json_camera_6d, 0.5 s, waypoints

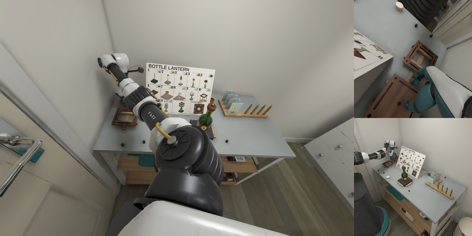R -303 -133 795, -14 28 95, -3 96 -28, 50, tips 15 15 125, 24 79 126, 7 79 125, -10 40 66, -22 39 59. Base. Head -77 46. Camera 1328, 13 -66 -74
{"arm": {"position": [-0.303, -0.133, 0.795], "rotation": [0.990, 0.067, 0.122, -0.030, 0.959, -0.283], "gripper": 0.050, "thumb": [0.015, 0.015, 0.125], "index": [0.024, 0.079, 0.126], "middle": [0.007, 0.079, 0.125], "ring": [-0.010, 0.040, 0.066], "little": [-0.022, 0.039, 0.059]}, "base": [0.000, 0.000, 0.000], "head": [-1.342, 0.802]}

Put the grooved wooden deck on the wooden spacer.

{"arm": {"position": [-0.304, -0.114, 0.816], "rotation": [0.991, 0.062, 0.122, -0.028, 0.964, -0.264], "gripper": 0.050, "thumb": [0.015, 0.014, 0.125], "index": [0.024, 0.079, 0.126], "middle": [0.006, 0.079, 0.125], "ring": [-0.010, 0.040, 0.066], "little": [-0.021, 0.039, 0.060]}, "base": [0.000, 0.000, 0.000], "head": [-1.340, 0.802]}
